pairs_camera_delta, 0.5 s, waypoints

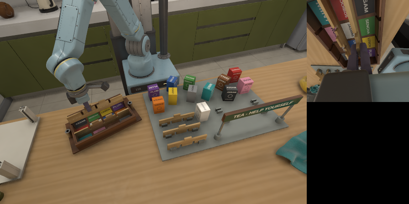R -259 24 630, 6 68 73, -52 -61 61, 5. Base. Camera 555, -6 -69 -72

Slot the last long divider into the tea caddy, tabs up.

position x=+1 y=+6 z=+7 rotation rx=-0.3 ry=+0.3 rz=-0.3 grip=-3
